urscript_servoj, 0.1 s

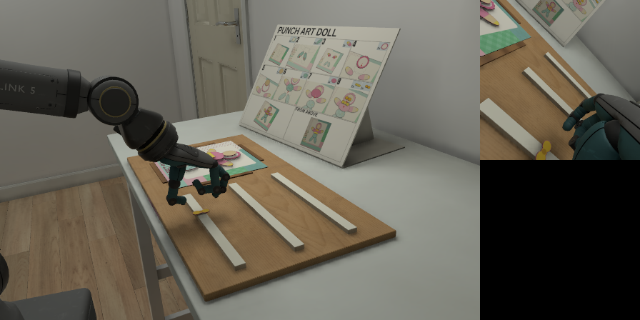R joints 10 -25 27 130 6 36 9, 384 121 822, 1 0 -100, 99 10 1, 27, tips 13 12 90, 13 67 91, 5 37 62. Torso joints 298. Camera 334 -497 1129, 18 91 -36, 97 -22 -7
servoj([0.1772, -0.4427, 0.4755, 2.2765, 0.1113, 0.6208, 0.1533])
rq_move(169)
set_thumb([0.013, 0.012, 0.090])
set_index([0.013, 0.067, 0.091])
set_middle([0.005, 0.037, 0.062])
set_torso([0.298])

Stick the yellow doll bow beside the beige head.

servoj([0.1983, -0.4236, 0.5043, 2.2916, 0.0944, 0.5972, 0.1870])
rq_move(178)
set_thumb([0.013, 0.014, 0.090])
set_index([0.013, 0.065, 0.091])
